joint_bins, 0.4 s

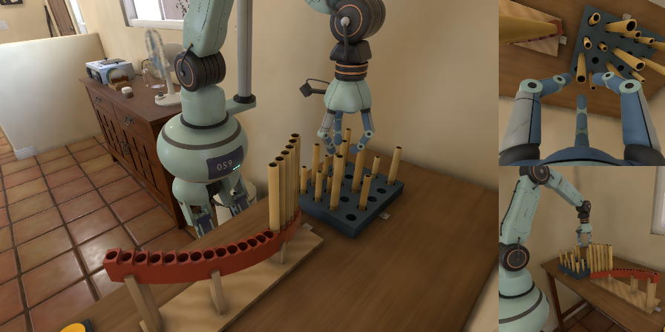R joints -9 18 104 -1 52 -71, 456 69 218, -1 0 -100, 17 98 0, 37, tips 0 -26 146, 23 14 146, -23 13 146. Torso joints 287. Base. Camera 780 -421 520, -69 50 -52, 62 79 -7

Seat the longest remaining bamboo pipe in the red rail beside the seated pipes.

128 133 131 128 120 128 66 128 128 128 128 128 128 128 128 128 128 128 128 128
